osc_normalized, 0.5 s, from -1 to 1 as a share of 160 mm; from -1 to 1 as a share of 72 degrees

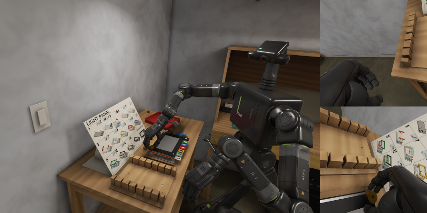R 540 -77 57, 0 -1 -100, 93 37 -1, 31, tips 15 24 124, 24 70 125, 6 70 126, -10 40 66, -21 39 60. L 433 322 124, 0 0 -100, -97 -24 0, 18, tips 15 -30 125, 21 -63 125, 4 -64 126, -13 -64 121, -27 -65 109. Base. Camera 651 786 656, -15 -92 -37, -99 14 6

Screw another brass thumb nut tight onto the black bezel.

[0.007, -0.006, 0.000, -0.001, 0.000, 0.534, 0.33, 0.000, 0.000, 0.000, 0.000, 0.000, 0.000, 0.000, 0.000, 0.000, 0.000, 0.000, 0.000, 0.000, 0.000, 0.000, -0.001, -0.003, 0.001, 0.000, 0.000, 0.000, 0.62, 0.000, 0.000, 0.000, 0.000, 0.000, 0.000, 0.000, 0.000, 0.000, 0.000, 0.000, 0.000, 0.000, 0.000, 0.000, 0.000, 0.000, 0.000]
